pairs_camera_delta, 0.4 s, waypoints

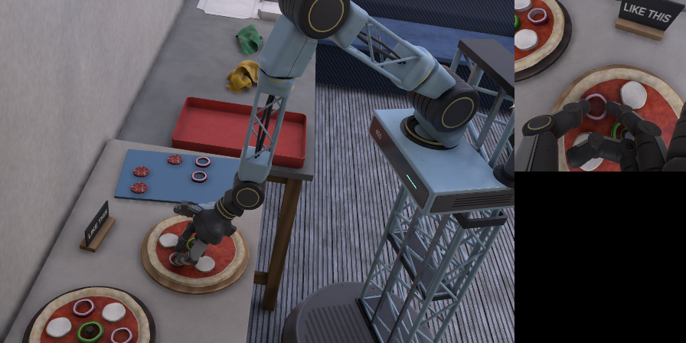R -201 210 1478, -65 61 44, -7 -63 77, 23, tips 0 -28 176, 30 128 154, 0 18 180, -30 -25 119. Camera 1162, 12 -77 -62

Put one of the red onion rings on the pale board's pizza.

position x=+0 y=+4 z=+4 grip=-15 thumb thumb_x=+0 thumb_y=+1 thumb_z=+0 index index_x=+0 index_y=+1 index_z=-1 middle middle_x=+0 middle_y=+0 middle_z=-1 ring ring_x=+0 ring_y=+0 ring_z=+0
